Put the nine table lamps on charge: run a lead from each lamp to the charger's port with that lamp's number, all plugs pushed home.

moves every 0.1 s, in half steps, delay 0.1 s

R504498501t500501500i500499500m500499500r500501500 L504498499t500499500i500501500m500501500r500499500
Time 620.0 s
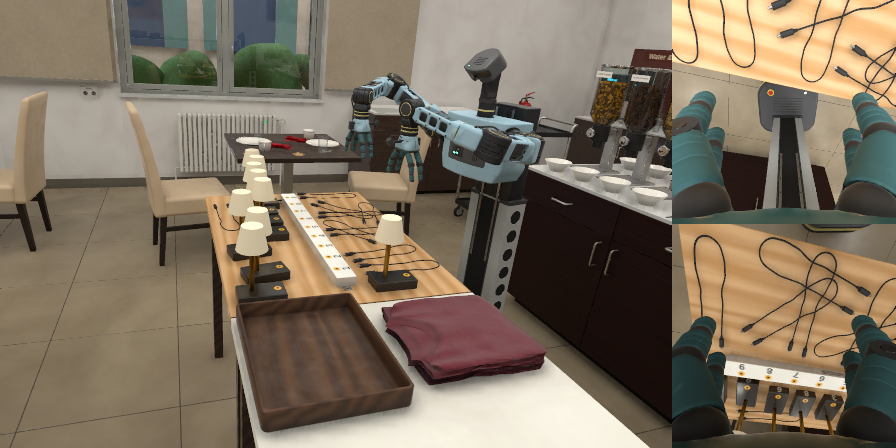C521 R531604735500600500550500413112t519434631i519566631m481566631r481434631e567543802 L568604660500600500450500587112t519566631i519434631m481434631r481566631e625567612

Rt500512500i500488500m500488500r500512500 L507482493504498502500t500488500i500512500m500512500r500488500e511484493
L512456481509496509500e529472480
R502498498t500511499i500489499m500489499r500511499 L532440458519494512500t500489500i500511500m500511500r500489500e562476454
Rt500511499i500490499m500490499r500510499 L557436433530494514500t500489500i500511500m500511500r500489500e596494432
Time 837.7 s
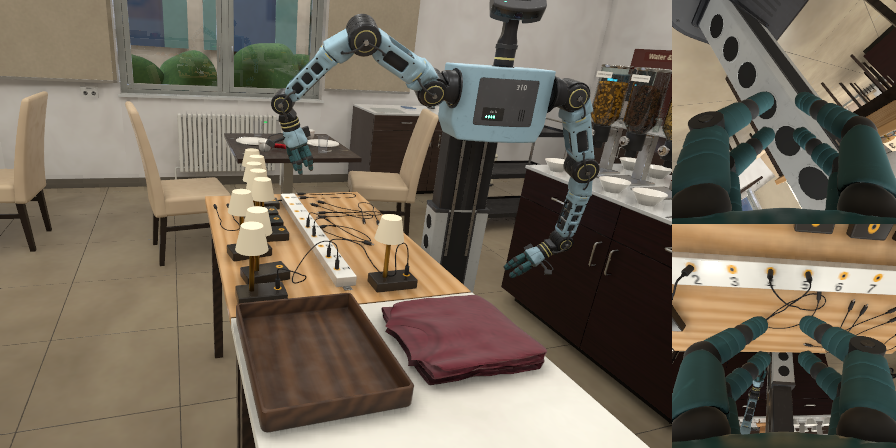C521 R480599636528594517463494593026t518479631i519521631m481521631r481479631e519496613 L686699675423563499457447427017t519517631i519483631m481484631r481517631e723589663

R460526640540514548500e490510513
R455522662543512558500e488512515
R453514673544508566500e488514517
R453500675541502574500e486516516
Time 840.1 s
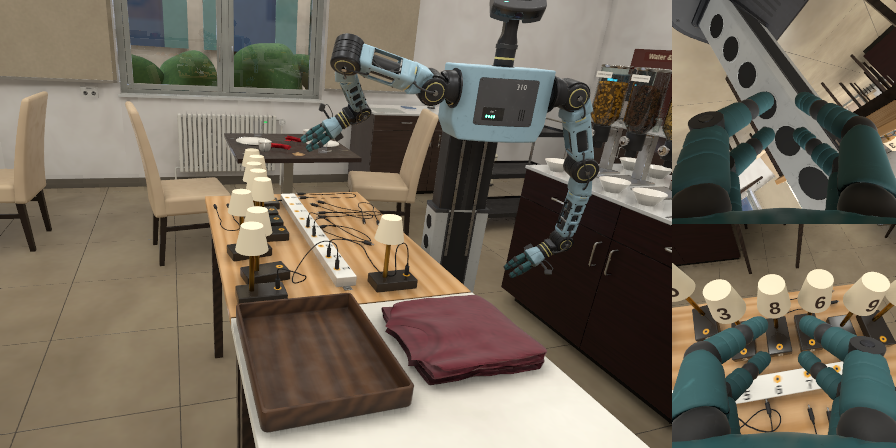C521 R481588677419558488485500599026t518479631i519521631m481521631r481479631e510509625 L686699675423563499457447427017t519517631i519483631m481484631r481517631e723589663

R506522489500500502500e496520501
R509548481499500506500e490544503
R511584481499496508500
R510614487499490510500
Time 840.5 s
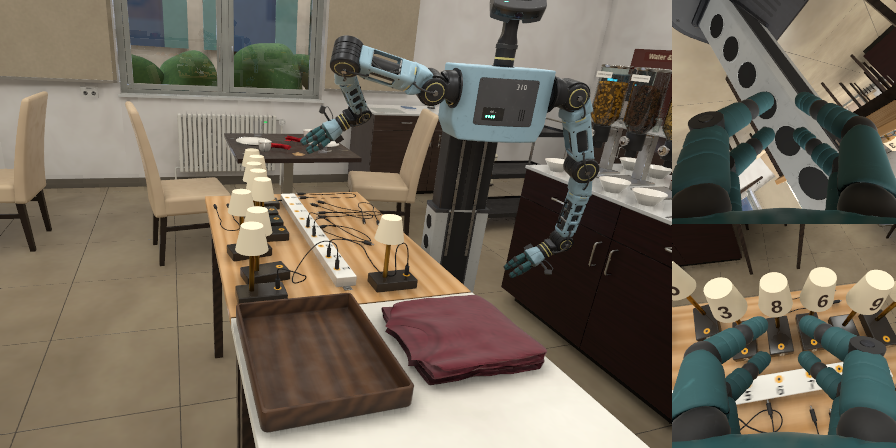C521 R481590676419557487484500599026t518479631i519521631m481521631r481479631e510512626 L686699675423563499457447427017t519517631i519483631m481484631r481517631e723589663

R511636495497482510500
R512648502497476510500
R516652504497472510500e518670545
R526652505497470510500
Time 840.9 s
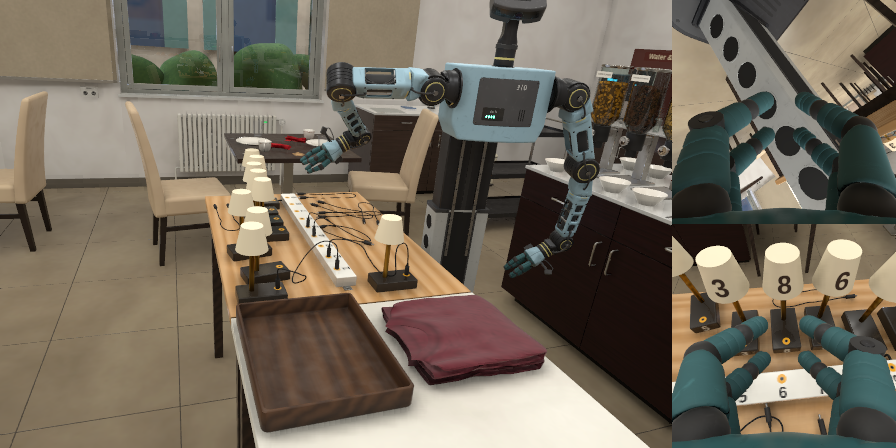C521 R482613675417552478475500597026t518479631i519521631m481521631r481479631e508540632 L686699675423563499457447427017t519517631i519483631m481484631r481517631e723589663

R542646499496474514500
R561636494494478517500
R576620486493484519500
R583604481491490521500
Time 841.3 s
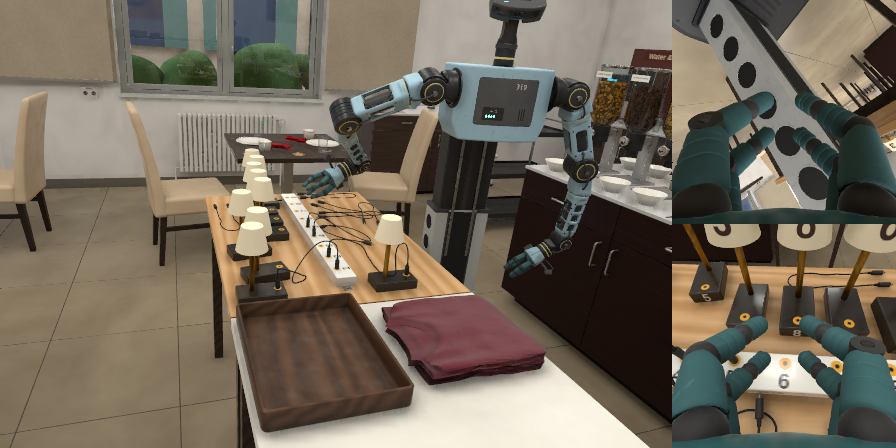C521 R488635674418545464460501592026t518479631i519521631m481521631r481479631e517563640 L686699675423563499457447427017t519517631i519483631m481484631r481517631e722589663

R576584478491496519500
R561564478492498517500
R541540483
hold
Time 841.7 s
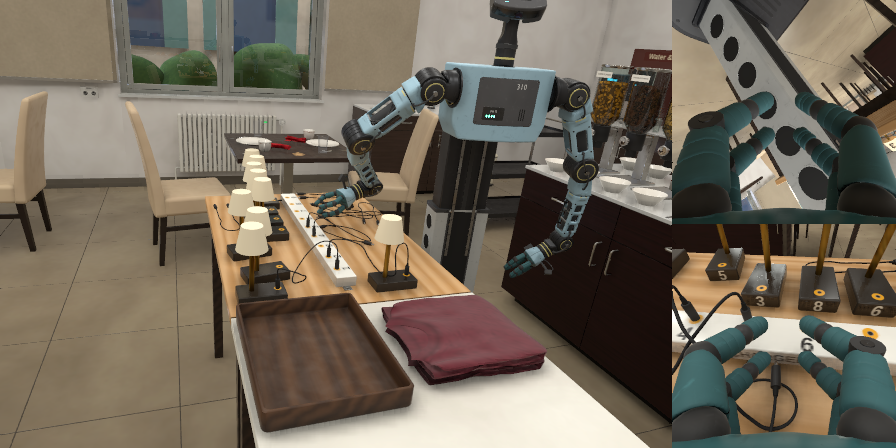C521 R499648671415534460457501590026t518479631i519521631m481521631r481479631e527575644 L686699675423563499457447427017t519517631i519483631m481484631r481517631e722589663

R509508495
hold
hold
hold
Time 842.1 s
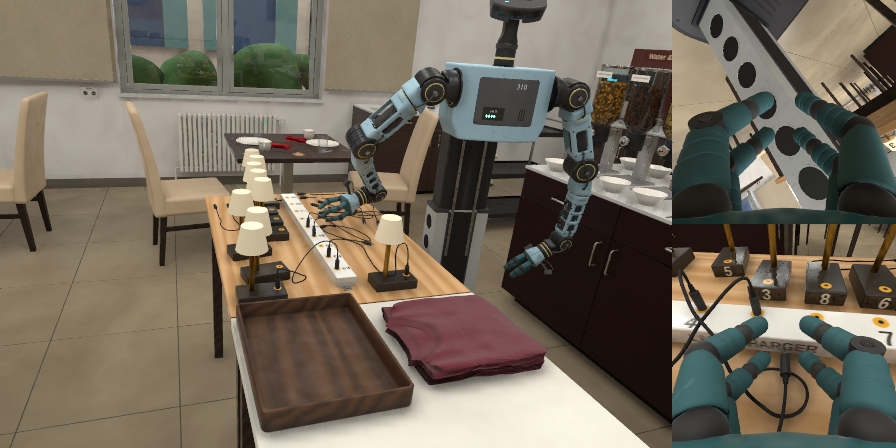C521 R501650670415533459457501590026t518479631i519521631m481521631r481479631e528576645 L686699675423563499457447427017t519517631i519483631m481484631r481517631e722589663

hold
hold
R498500498
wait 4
R498518498500498500500
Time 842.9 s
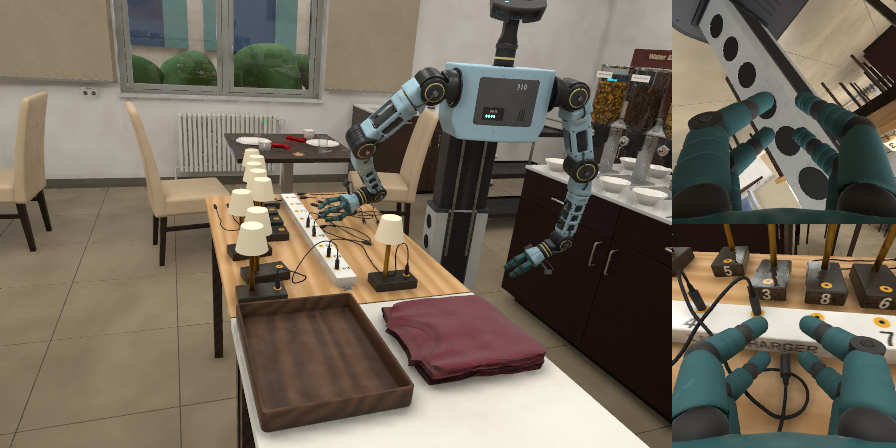C521 R501650670415533459457501590026t518479631i519521631m481521631r481479631e528576644 L686699675423563499457447427017t519517631i519483631m481484631r481517631e722589663

R496534499500496500500
R496544499
R498542500
R500534498
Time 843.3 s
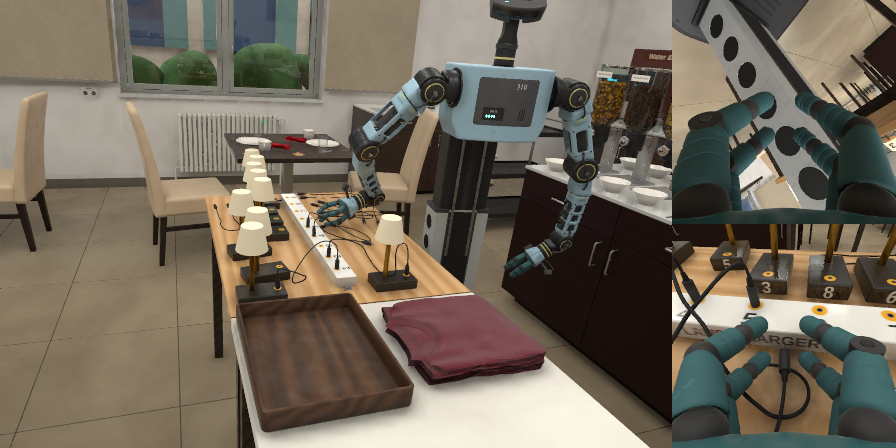C521 R500655670415532458455501590026t518479631i519521631m481521631r481479631e530579646 L686699675423563499457447427017t519517631i519483631m481484631r481517631e722589663

R502526498
hold
R502508500
hold
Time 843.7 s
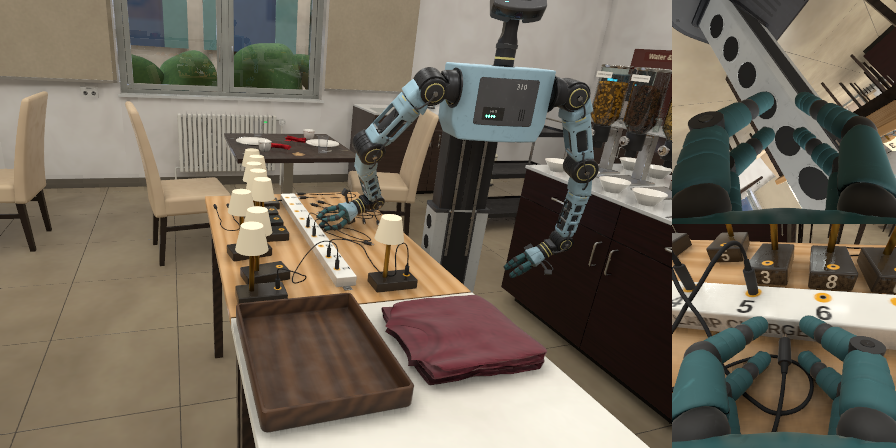C521 R500659670415533458455501590026t518479631i519521631m481521631r481479631e534581648 L686699675423563499457447427017t519517631i519483631m481484631r481517631e722589663

Rt500504500i500495500m500495500r500505500
Rm500495500
Rt500504500i500495500m500495500
Rt500504500i500495500m500494500r500505500
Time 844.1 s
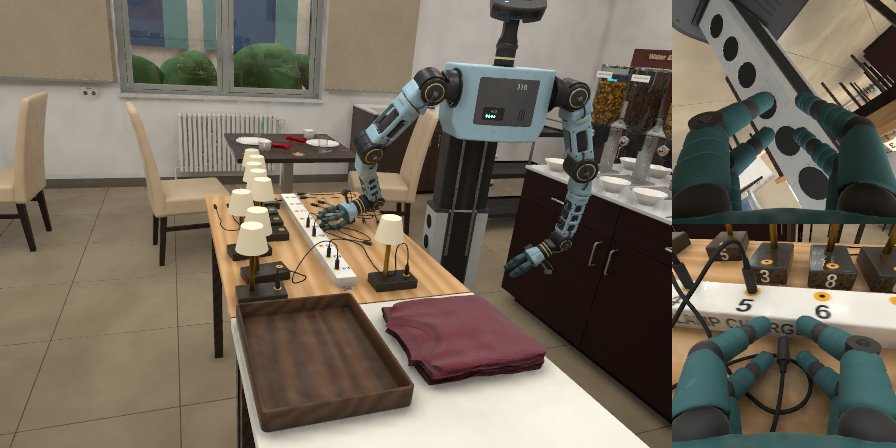C521 R500659670415533458456500590018t518483631i519517631m481519632r481483631e534581648 L686699675423563499457447427017t519517631i519483631m481484631r481517631e722589663

Rt500504500i500495500m500494499r500505500
Rt500504500i500495500m500493499r500505500
Rt500504500i500495500m500493499r500505500
Rt500504500i500495500r500505500
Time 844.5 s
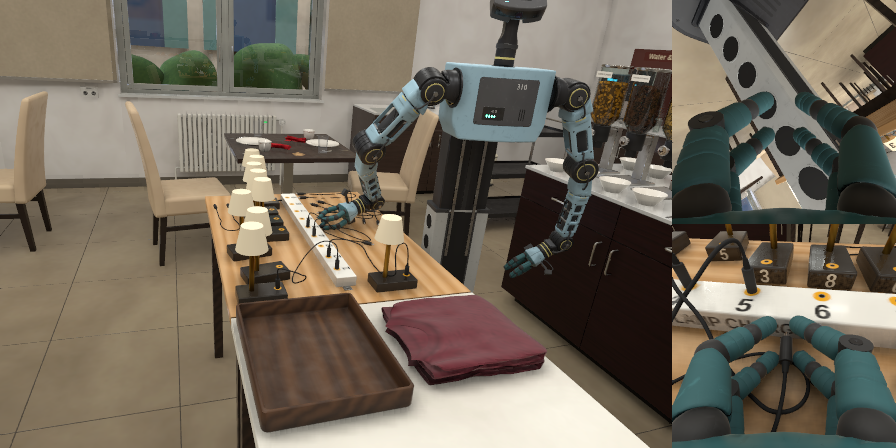C521 R500659670415533458456500590007t518488631i519511631m481515632r481488631e534581648 L686699675423563499457447427017t519517631i519483631m481484631r481517631e722589663

Rt500504500i500495500m500498499r500500499
Rt500504500i500495500r500499500
Rt500504500i500495500
Rt500504500i500495500
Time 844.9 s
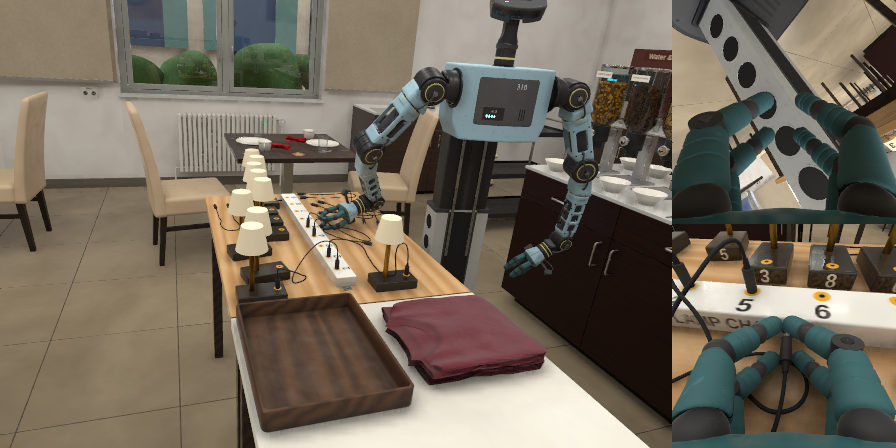C521 R500659670415533458456500590000t518492631i519506631m481515632r481488631e534581648 L686699675423563499457447427017t519517631i519483631m481484631r481517631e722589663

R500500498t500498500i500504500m500494500r500502500
R500490498i500504499m500493500r500503500
R501476496m500492499
R499458496m500493498r500504499
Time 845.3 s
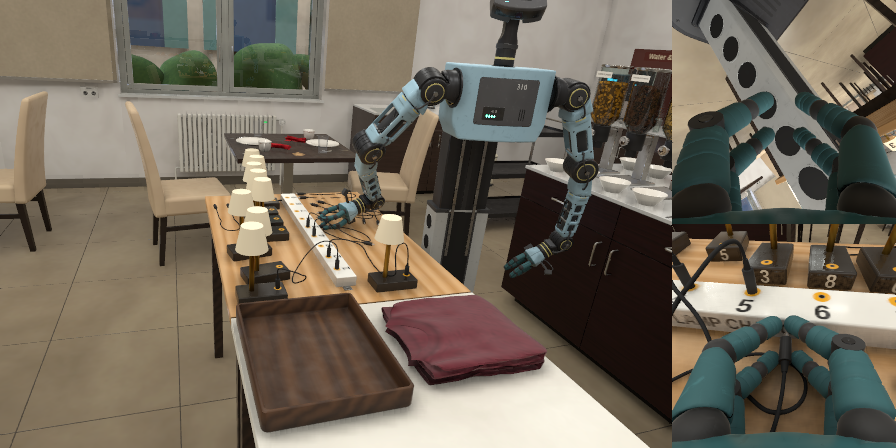C521 R500658670415533458456500590002t518490631i519509631m481513632r481487632e533580647 L686699675423563499457447427017t519517631i519483631m481484631r481517631e722589663

R498446498m500493498
R498454498r500505498
Rm500493497r500506498
Rm500493497r500507498
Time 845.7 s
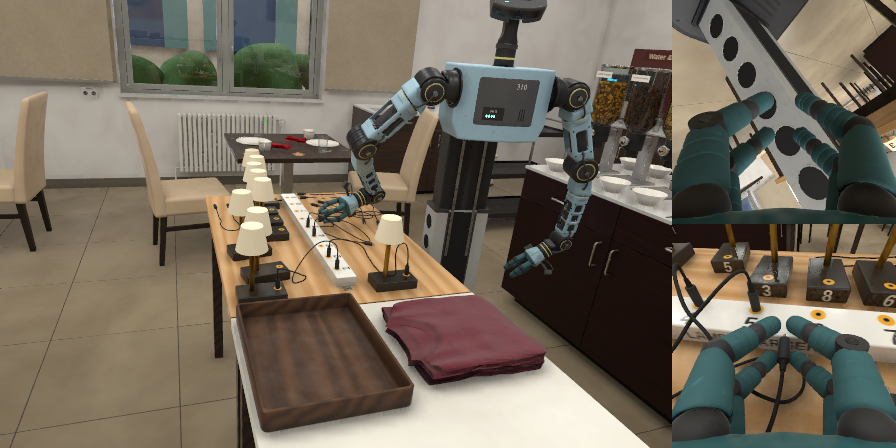C521 R500651670416533458456501590003t518490631i519510631m481512632r481487632e528576645 L686699675423563499457447427017t519517631i519483631m481484631r481517631e722589663

hold
Rm500492497r500508497
hold
R502496498502498500500r500509497
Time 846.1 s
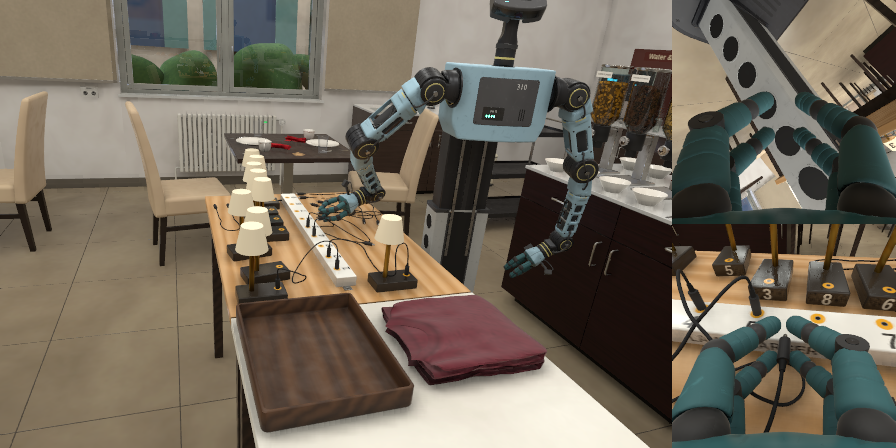C521 R500651670415533458456501590003t518490631i519510631m481512632r481487632e528576645 L686699675423563499457447427017t519517631i519483631m481484631r481517631e722589663

R512472498502490498500m500492496r500509496
R524446499505482495500m500491496r500510496
R531420494507472489500e446434515
R530408484512462483500r500510496e432404525
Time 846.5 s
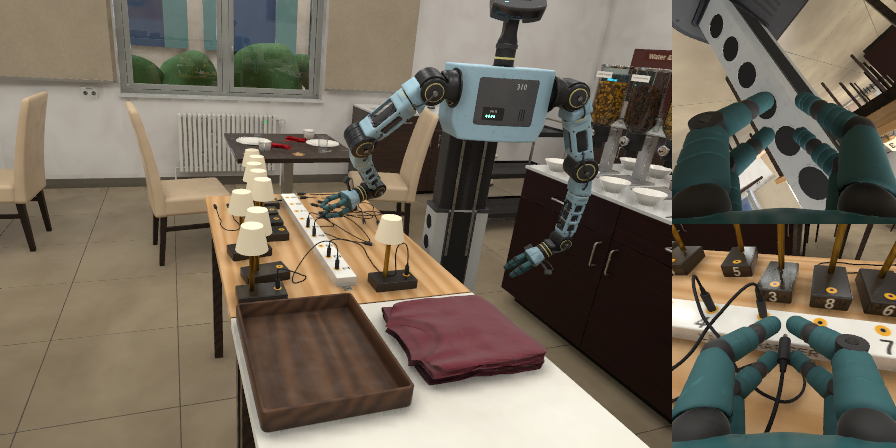C521 R503644670420537453449499586003t518490631i519510631m481512632r481488632e524573645 L686699675423563499457447427017t519517631i519483631m481484631r481517631e722589663

R522410473515456480500m500490496e430394513
R513420463515452478500r500511496e441402488
R501436458517450478500r500511495
R494448457521450479500
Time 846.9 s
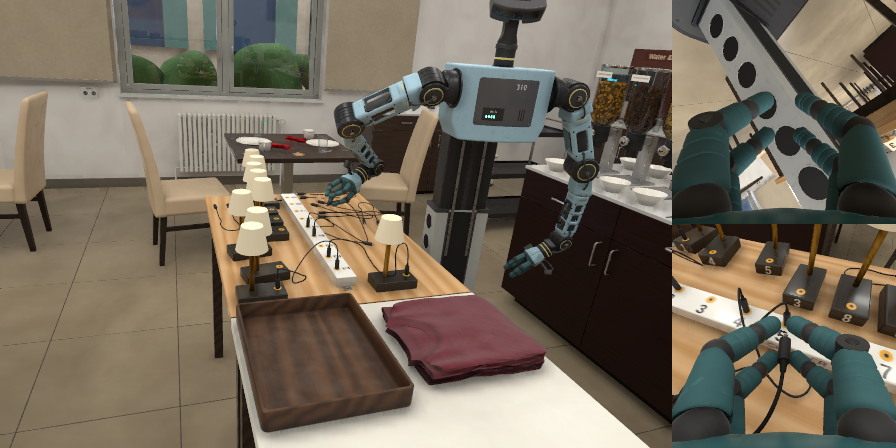C521 R506633666434548442433499575004t518490631i519510631m481512632r481488632e516560646 L686699675423563499458447427017t519517631i519483631m481484631r481517631e723589663

R485460458523450481500m500489495r500512495
R481468457522450483500
R475476458524450485500m500488495r500512495
R471482458524450487500
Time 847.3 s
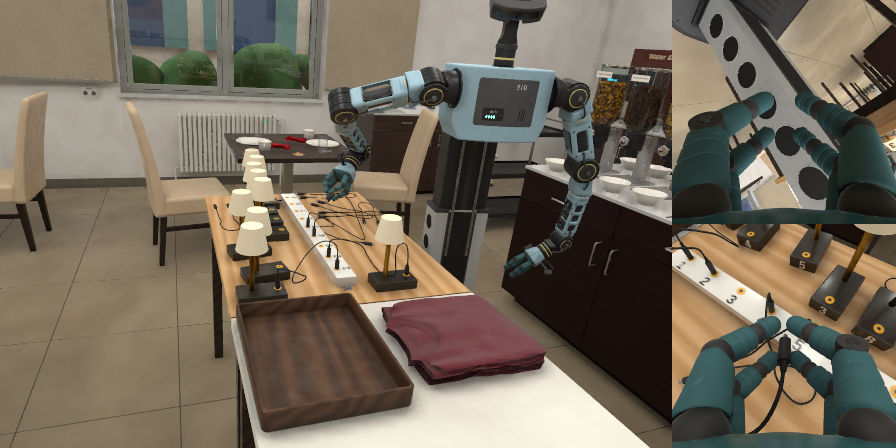C521 R504627659457561434416500554004t518490631i519510631m481512631r481488631e510548639 L686699675423563499457447427017t519517631i519483631m481484631r481517631e723589663

R467486457524450489500r500513495
R465490455523450491500
R465492455525450493500m500487495
R465494455525450495500r500514494
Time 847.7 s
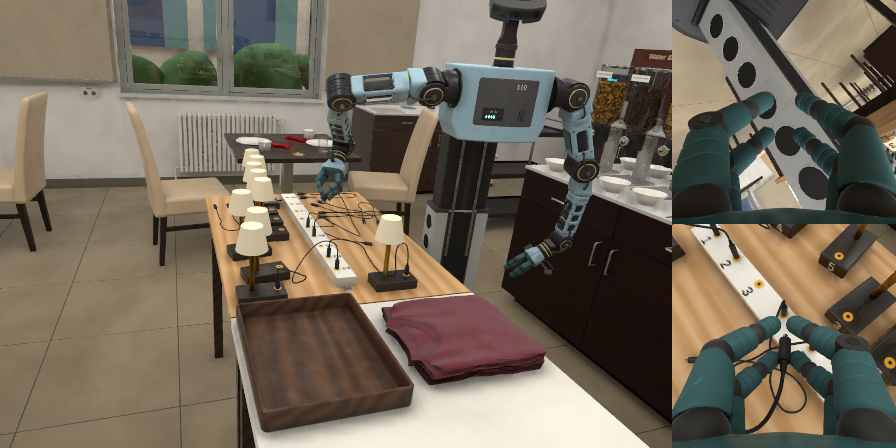C521 R499626651481573434404500527004t518490631i519510631m481512631r481488632e507535631 L686699675423563499457447427017t519517631i519483631m481484631r481517631e723589663

R463496455525450497500
R463498455525450497500m500486494
R463500455524450499500
R463500455524450501500r500515494
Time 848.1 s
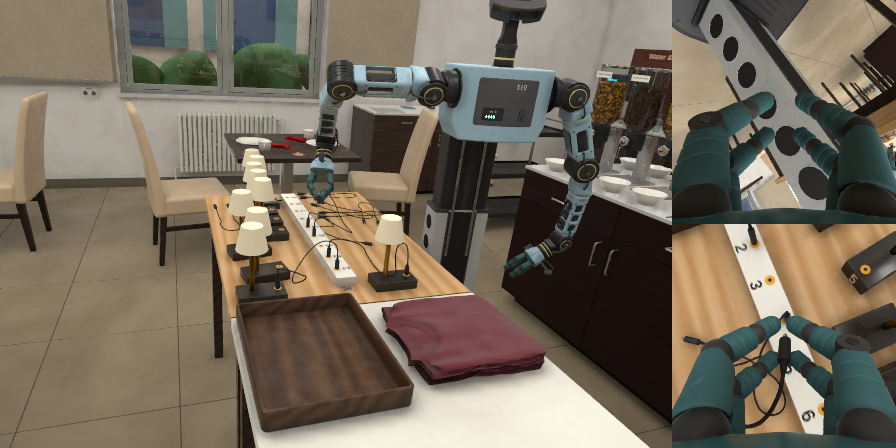C521 R494626645500581442400500500004t518490631i519510631m481512632r481488631e508526626 L686699675423563499457447427017t519517631i519483631m481484631r481517631e723589663

R463500455524450503500m500485494
R463502457524450503500
R465502457524450505500
R465502457523450507500r500516493
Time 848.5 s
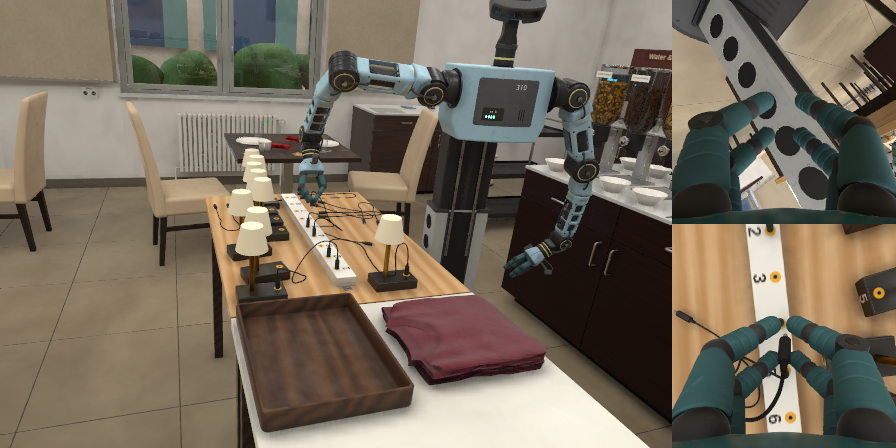C521 R488626638513588455404500472004t518490631i519510631m481512632r481489632e509520622 L686699675423563499457447427017t519517631i519483631m481484631r481517631e723589663

R465500457523450509500m500484493
R467500459521450511500
R469500460521450511500
R469500460521450513500
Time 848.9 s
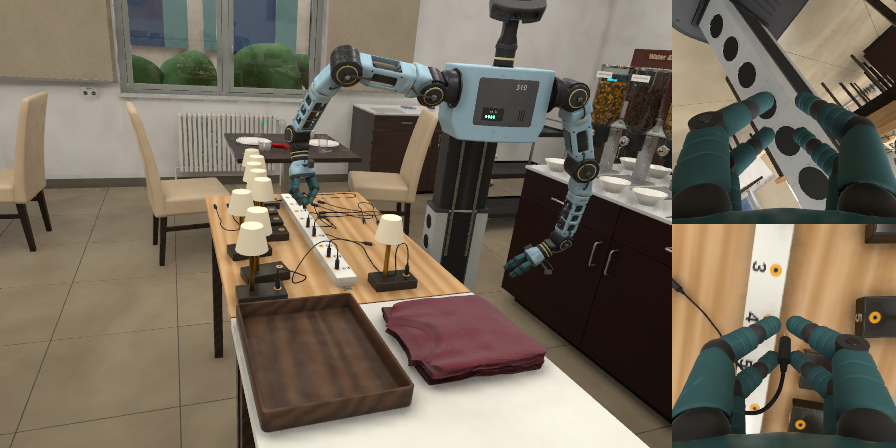C521 R483627632519593470415501447004t518490631i519510631m481512632r481489632e510516619 L686699675423563499457447427017t519517631i519483631m481484631r481517631e723589663

R469500460520450515500m500483492r500517492
R471500462518450514500
R471500462516450516500
R472500464516450516500
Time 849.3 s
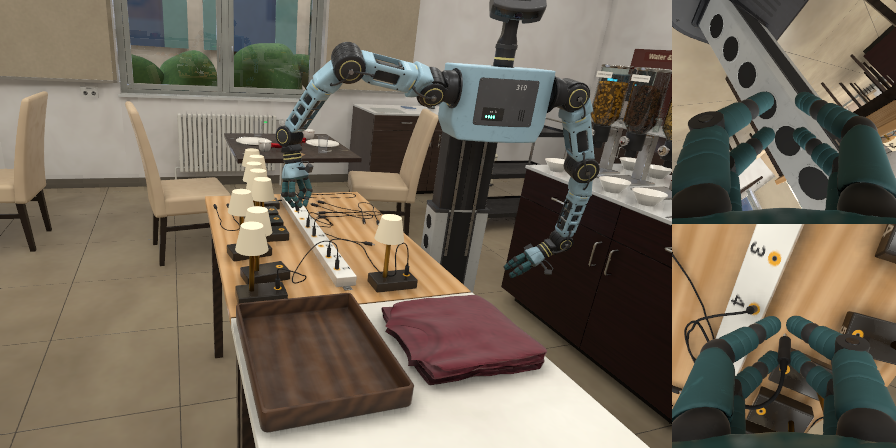C521 R478627626519597485433502426004t518490631i519510631m481511632r481489632e511514615 L686699675423563499457447427017t519517631i519483631m481484631r481517631e723589663

R472500466516450518500m500482492
R472502466516450518500r500518492
R472502468514450520500
R472504468512450520500r500518491e512498473
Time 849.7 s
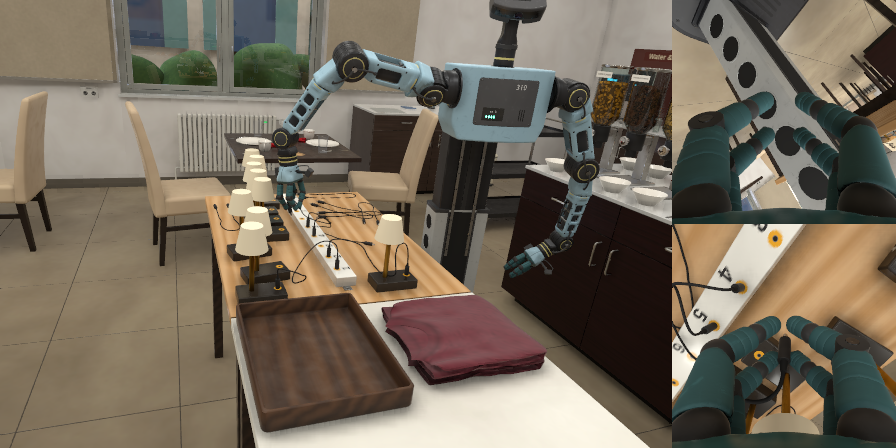C521 R473628621511599498455503411004t518490631i519510631m481511632r481489632e513513612 L686699675423563499457447427017t519517631i519483631m481484631r481517631e723589663

R474504470509450521500m500481491e512500471
R473506472509450521500e512504467
R473506474507450523500r500519491e511500475
R473508476507450523500
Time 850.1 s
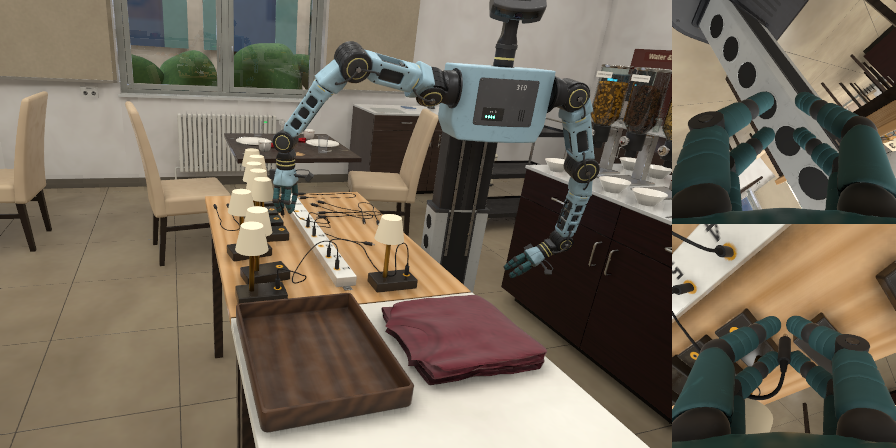C521 R468629617500600505481505402004t518490631i519510631m481511632r481489631e514514607 L686699675423563499457447427017t519517631i519483631m481484631r481517631e723589663

R473512478505450523500
R471514478503450525500m500480491e501506496
R468520480501450524500e496512503
R468526482501452526500m500480490e491518511
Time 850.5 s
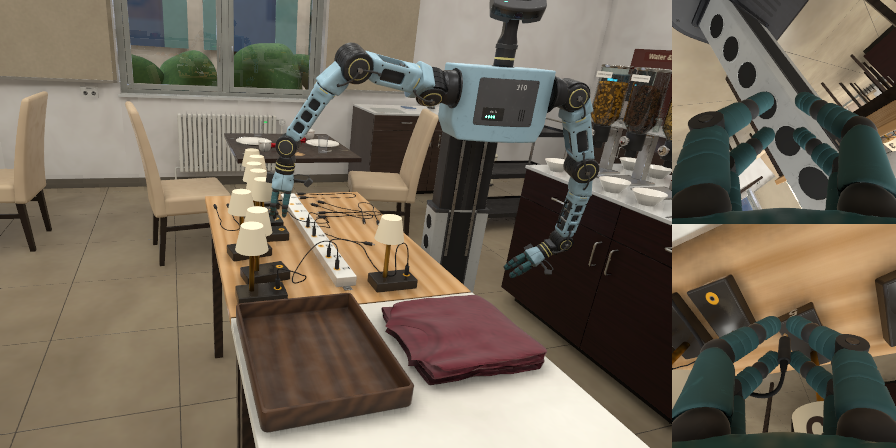C521 R463631614487599505504506400004t518490631i519510631m481511632r481489631e515514606 L686699675423563499457447427017t519517631i519483631m481484631r481517631e723589663

R466534481499454526500r500520490e482526528
R466542483499458524500e481532534
R468548486497466522500m500479490e477546539
R471550490498476518500e482550532
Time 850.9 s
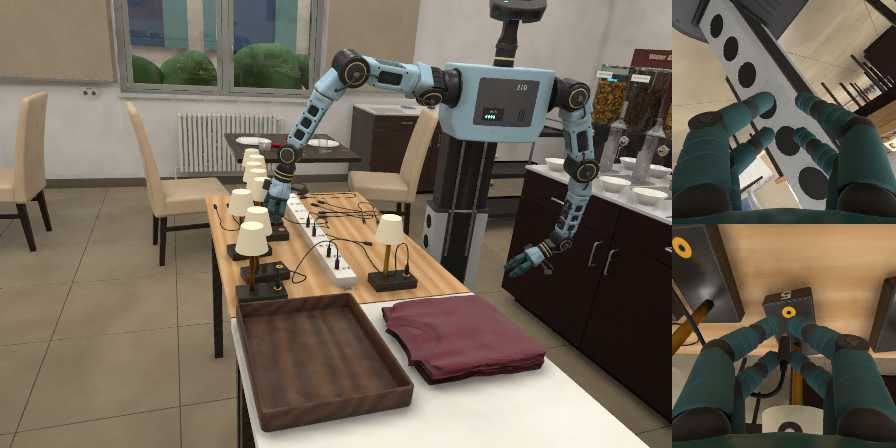C521 R457638610473596500530508405004t518490631i519510631m481511631r481489631e512520611 L686699675423563499457447427017t519517631i519483631m481484631r481517631e723589663

R479538493
R488522496r500521490
R496508499498498504500m500479489
hold
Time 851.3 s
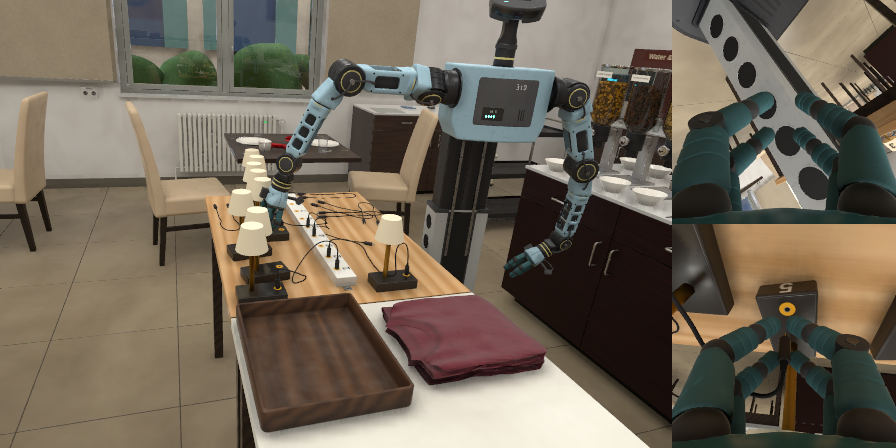C521 R454643610468595497535509407004t518490631i519510631m481511631r481489631e511524613 L686699675423563499457447427017t519517631i519483631m481484631r481517631e723589663

Rm500478489r500521489
hold
hold
Rr500522489
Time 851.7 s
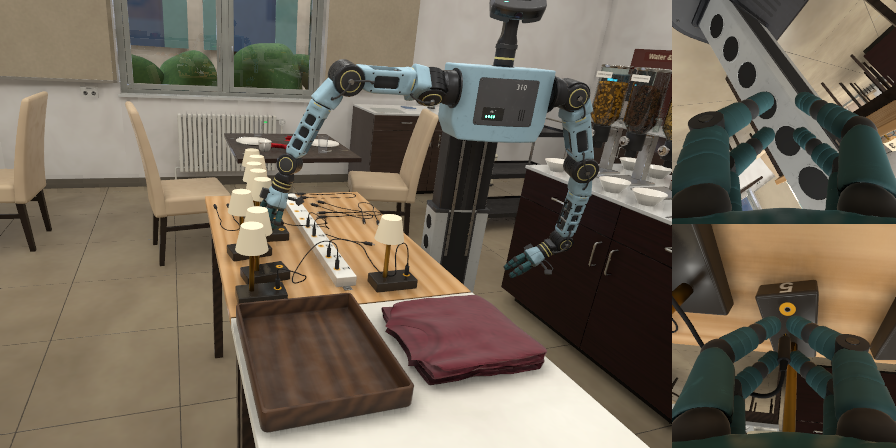C521 R454643610467594497535509407004t518490631i519510631m481511631r481489631e510525614 L686699675423563499457447427017t519517631i519483631m481484631r481517631e723589663

hold
R506506503498500502500
R513514508495500505500m500478488
R517520512493500507500m500477488
R525528511493500505500
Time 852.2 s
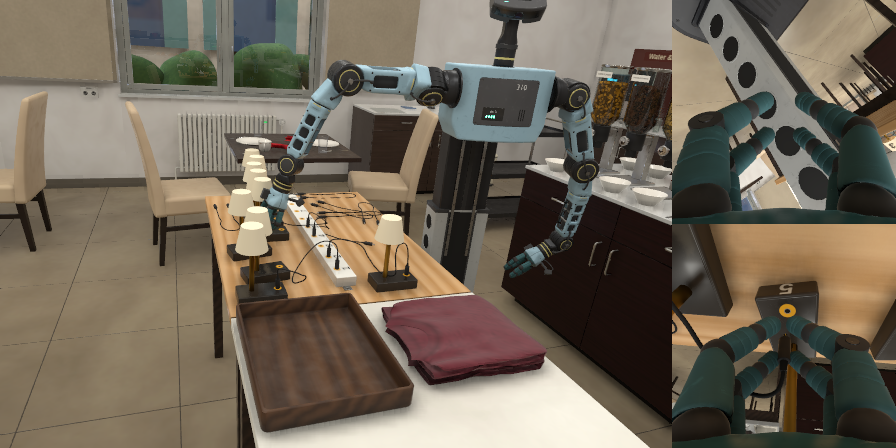C521 R454644610465594495535508407004t518490631i519510631m481511631r481489631e509525618 L686699675423563499457447427017t519517631i519483631m481484631r481517631e723589663

R524530505r500523488
R516526500
R508520497
R504514499
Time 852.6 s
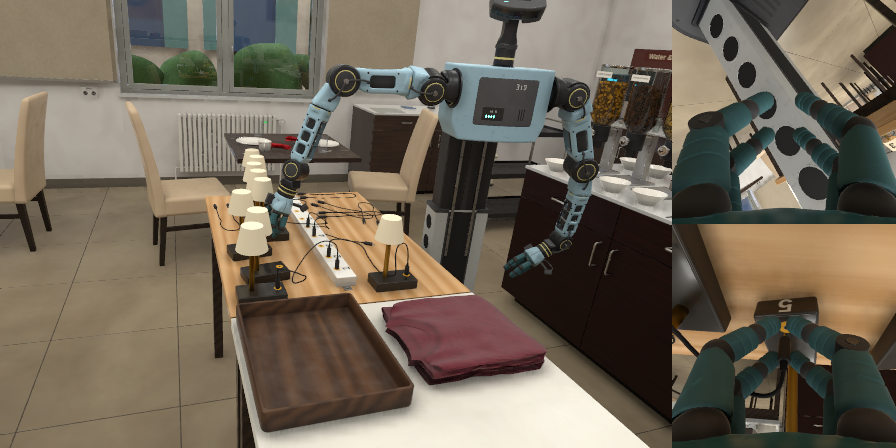C521 R457649611464593493535506407004t518490631i519510631m481511631r481489631e508528623 L686699675423563499457447427017t519517631i519483631m481484631r481517631e723589663

R502512500
R502510500m500476488
R502510500r500524487
R502510498m500476487
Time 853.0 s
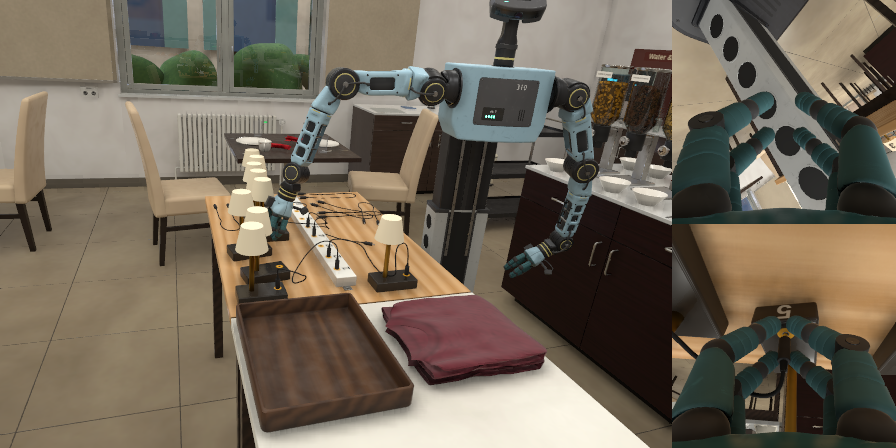C521 R457651611464593493535506407004t518490631i519510631m481511631r481489631e508530623 L686699675423563499457447427017t519517631i519483631m481484631r481517631e723589663

R504512501
R506514501
R504518501
R502516500m500476487r500524487
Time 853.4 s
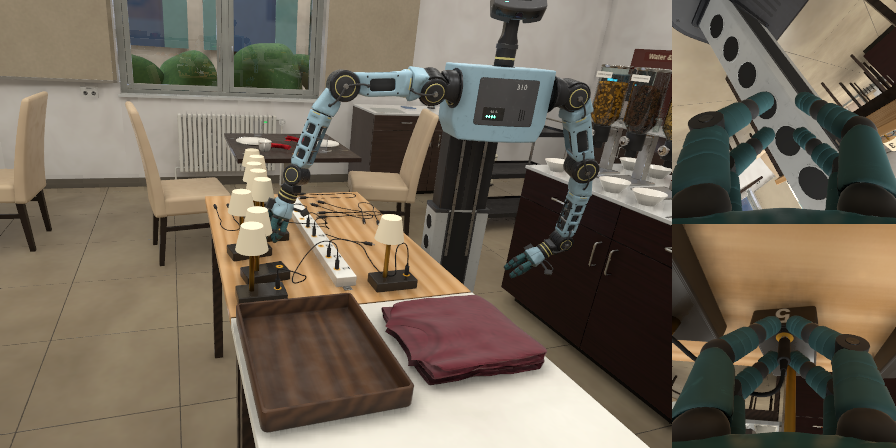C521 R457652611464593493535506406004t518490631i519510631m481511631r481489631e508531623 L686699675423563499457447427017t519517631i519483631m481484631r481517631e723589663

R498516500
R496514499
R498512502r500525487
R502508502
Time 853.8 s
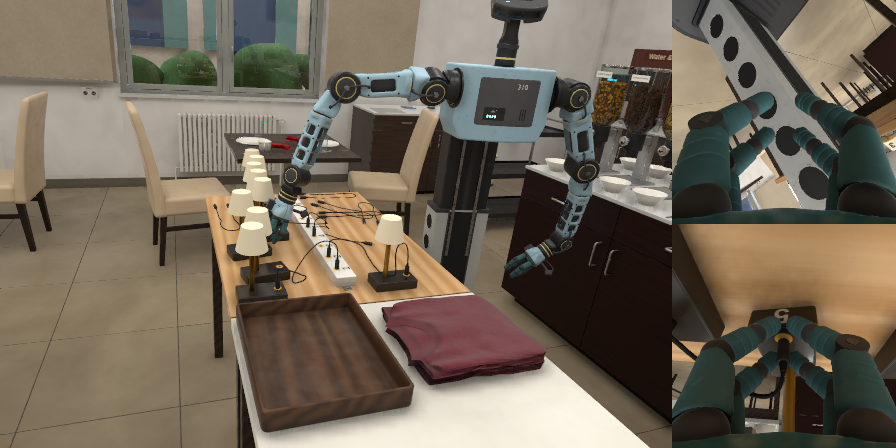C521 R457653611463593493535506407004t518490631i519510631m481504629r481494629e508533624 L686699675422563499458447427017t519517631i519483631m481484631r481517631e723589663

R504496501m500498499
R506488503m500503502r500519490
R506484503m500504502r500517491
R504484502r500513493
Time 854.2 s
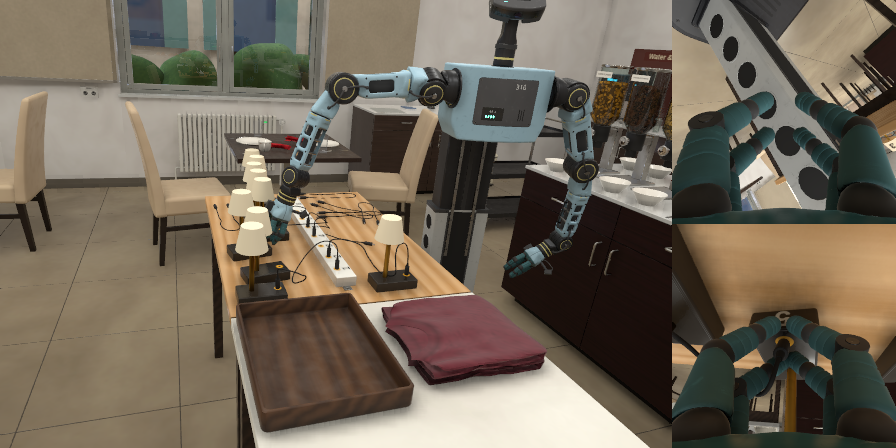C521 R457653611464593493535506406004t518490631i519510631m481513632r481503625e508532623 L686699675423563499457447427017t519517631i519483631m481484631r481517631e723589663

Rm500497499r500499501
Rr500488506
Rr500486506
Rr500488505
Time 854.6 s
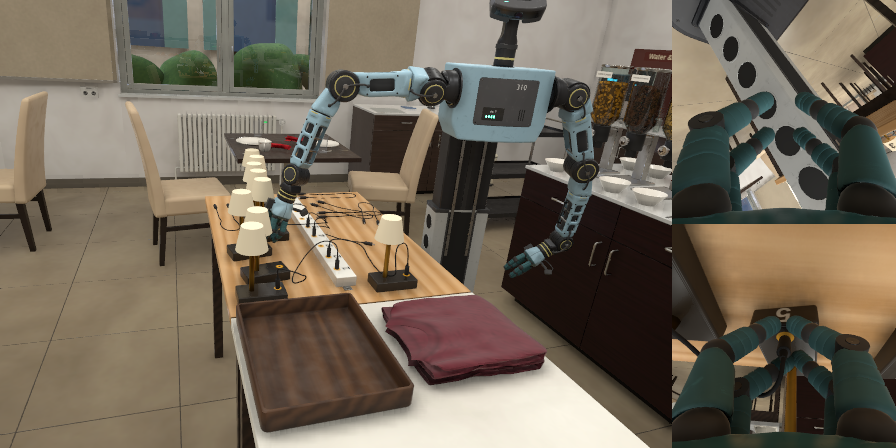C521 R457652611465593493535506407004t518490631i519510631m481513632r481499627e508531623 L686699675423563499457447427017t519517631i519483631m481484631r481517631e723589663

Rr500492503
Rr500495502
Rr500496501
Rr500499500
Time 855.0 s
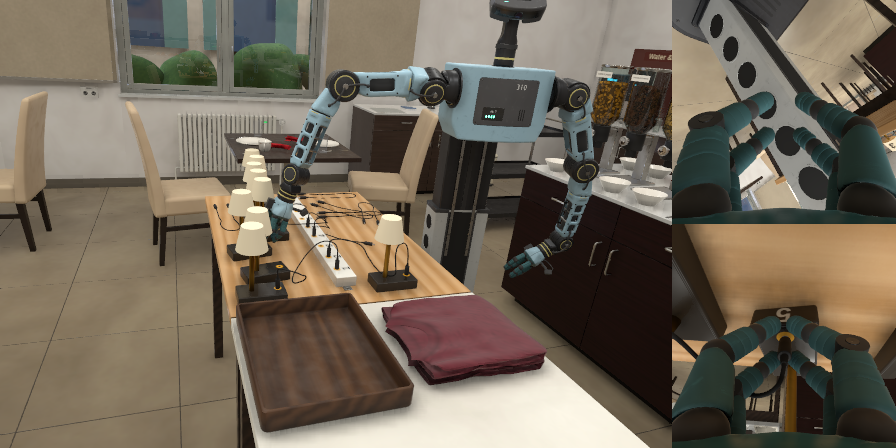C521 R457652611465593493535506406004t518490631i519510631m481511631r481489631e508531623 L686699675423563499457447427017t519517631i519483631m481484631r481517631e723589663

Rr500501500
hold
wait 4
R502498500500498500500
R498496498500498498500e501500490 Le498500500
